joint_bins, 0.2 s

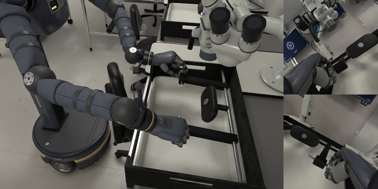R joints 49 43 -21 48 74 -48 -24, 716 -483 124, 27 22 -94, 96 0 28, 17, tips 15 24 124, 15 69 125, 7 44 73, -10 40 65, -21 40 59. L joints 64 -11 -94 51 -23 -65 105, 711 -137 122, 74 -1 -67, -67 0 -74, 17, tips 15 -26 124, 15 -72 126, 6 -44 74, -10 -40 66, -22 -39 59. Torso joints 688. Camera 675 -926 698, -13 73 -67, 99 17 0

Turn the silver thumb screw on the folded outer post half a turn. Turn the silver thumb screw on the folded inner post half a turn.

105 129 144 145 143 152 110 4 128 135 125 129 121 126 128 128 127 128 128 127 128 128 127 132 137 143 141 158 141 106 1 129 118 125 130 140 125 128 128 126 128 128 126 128 127 127 128
